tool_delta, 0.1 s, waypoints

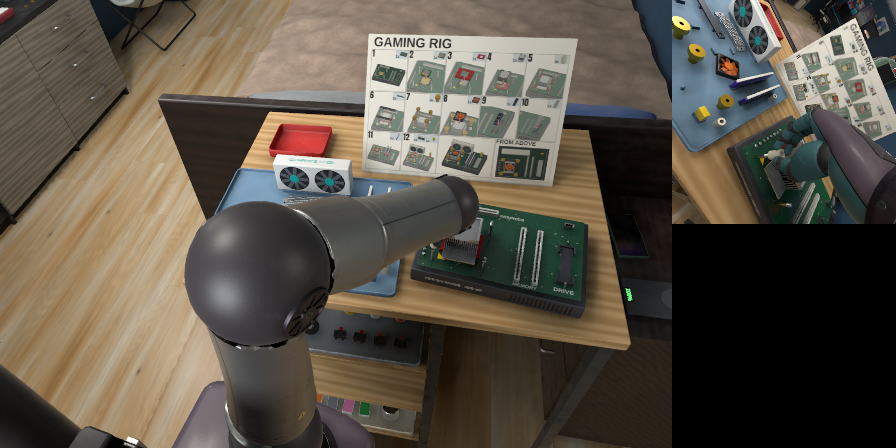R 118 659 566, 23 97 6, -18 -2 98, 6, tips 15 37 125, 24 58 125, 6 58 125, -10 42 57, -22 41 52. Base. Camera 774, -6 73 68, 100 8 0

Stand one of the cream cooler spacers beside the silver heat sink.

R502500506499499500494t500506498i499499499m500496498r500500500l500500500 B500500500
